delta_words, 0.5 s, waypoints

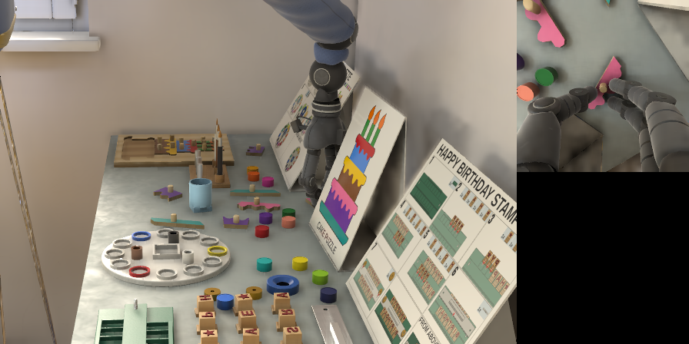R 149 616 1737, 0 100 -1, 66 1 75, 16, tips 0 -20 177, 15 19 178, -15 18 178. Camera 648, 1 31 95, 100 -2 0

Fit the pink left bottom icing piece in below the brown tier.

R right 1 near 1 close 11t500505500i500494500m500495500
